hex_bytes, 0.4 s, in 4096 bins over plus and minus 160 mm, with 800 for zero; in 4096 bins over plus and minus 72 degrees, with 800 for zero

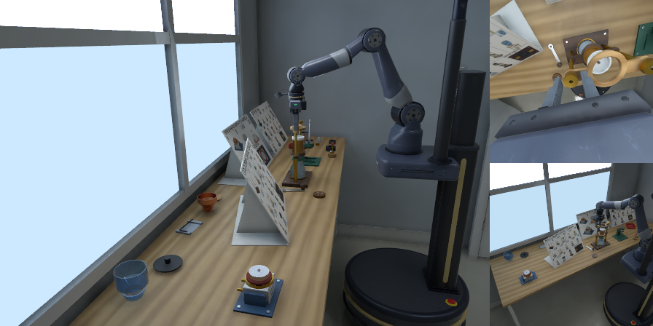R 214 359 1590, 0 100 -1, 19 1 98, 38. Base. Camera 1420, -1 31 95, 100 4 0

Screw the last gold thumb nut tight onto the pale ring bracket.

8017F87FF7FF7FE7E7FFF800800800
